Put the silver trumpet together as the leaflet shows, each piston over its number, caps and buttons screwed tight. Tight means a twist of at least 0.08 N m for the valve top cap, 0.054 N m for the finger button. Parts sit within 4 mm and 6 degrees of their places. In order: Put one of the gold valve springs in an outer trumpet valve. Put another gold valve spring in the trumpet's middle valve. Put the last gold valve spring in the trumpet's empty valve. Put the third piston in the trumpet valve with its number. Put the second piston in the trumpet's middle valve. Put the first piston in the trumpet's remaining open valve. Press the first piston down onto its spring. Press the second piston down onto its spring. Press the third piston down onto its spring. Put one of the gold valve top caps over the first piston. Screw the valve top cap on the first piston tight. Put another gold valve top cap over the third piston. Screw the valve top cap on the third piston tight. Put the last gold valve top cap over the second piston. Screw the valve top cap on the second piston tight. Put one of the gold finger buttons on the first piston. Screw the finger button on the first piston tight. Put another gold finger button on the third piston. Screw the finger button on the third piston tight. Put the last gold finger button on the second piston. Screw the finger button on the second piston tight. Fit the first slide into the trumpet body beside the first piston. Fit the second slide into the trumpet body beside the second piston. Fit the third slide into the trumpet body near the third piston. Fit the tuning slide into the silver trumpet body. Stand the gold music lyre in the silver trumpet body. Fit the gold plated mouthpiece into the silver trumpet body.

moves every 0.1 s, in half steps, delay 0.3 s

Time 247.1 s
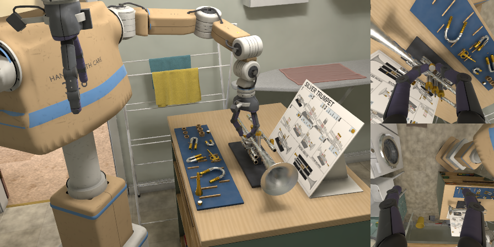C526 R455557400500600500483500599126t500426646i500574647e400493389 L550653533499600500414500550010t500514646i500487646e519561571

L521478554502444500500e496492512
L521484552502442500500e498498510
Re504498502 L519490548500444498500
L515500542502444498500
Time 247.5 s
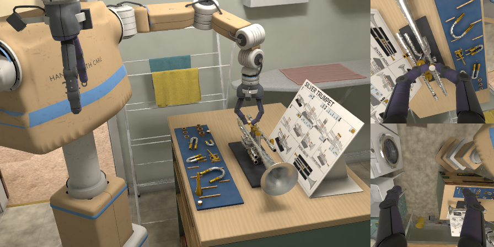C526 R455557400500600500484500599126t500426646i500574647e400493389 L557647547499600500400499505010t500514646i500487646e517557577

L510506530502448500500
L504514518502460500500
L500514508500474498500
L498508502500486498500
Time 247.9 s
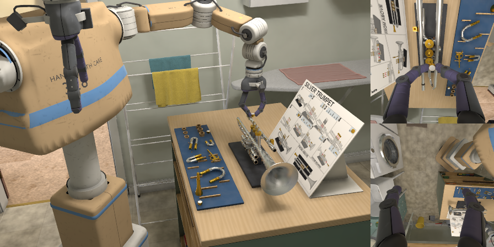C526 R455557400500600500484500599126t500426646i500574647e400493389 L561648557499600500407499464010t500514646i500487646e517557578

L496502500500494500500
hold
hold
L498496500
